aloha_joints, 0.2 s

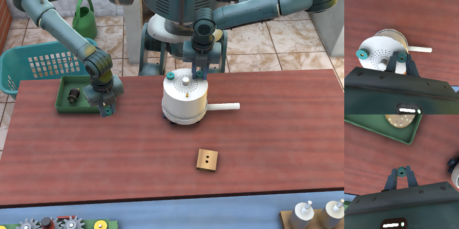R joints 109 46 -119 108 -82 71 20, 438 -206 94, 0 0 -100, -62 78 0, 24. L joints 123 28 -112 126 -69 70 90, 319 77 170, 1 0 -100, -3 100 0, 23. Torso joints 355. Base. Camera 1194 72 1053, -62 -6 -78, -11 99 1
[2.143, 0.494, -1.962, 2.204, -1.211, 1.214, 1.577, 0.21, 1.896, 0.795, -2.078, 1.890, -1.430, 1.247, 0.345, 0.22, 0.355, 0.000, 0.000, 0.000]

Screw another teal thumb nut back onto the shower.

[2.085, 0.514, -1.904, 2.213, -1.249, 1.270, 1.091, 0.16, 1.968, 0.817, -2.058, 1.882, -1.364, 1.314, 0.146, 0.15, 0.356, 0.000, 0.000, 0.000]
